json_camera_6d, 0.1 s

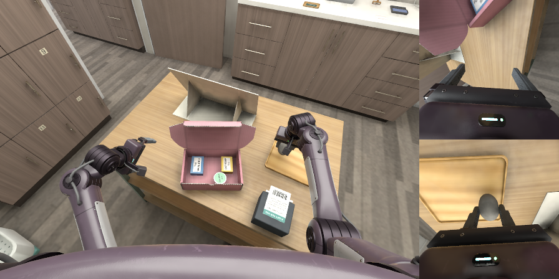R 328 32 821, 9 41 91, -90 -35 25, 44. L -246 57 714, 22 1 98, -50 86 11, 110. Base. Camera 1562, 0 -58 -82
{"right": {"position": [0.328, 0.032, 0.821], "rotation": [-0.422, 0.840, -0.342, -0.903, -0.353, 0.246], "gripper": 0.044}, "left": {"position": [-0.246, 0.057, 0.714], "rotation": [0.836, 0.515, -0.191, -0.503, 0.857, 0.107], "gripper": 0.110}, "base": [0.000, 0.000, 0.000]}

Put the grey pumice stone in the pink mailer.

{"right": {"position": [0.291, 0.039, 0.790], "rotation": [-0.292, 0.906, -0.306, -0.954, -0.252, 0.163], "gripper": 0.035}, "left": {"position": [-0.246, 0.057, 0.714], "rotation": [0.836, 0.515, -0.191, -0.503, 0.857, 0.107], "gripper": 0.110}, "base": [0.000, 0.000, 0.000]}
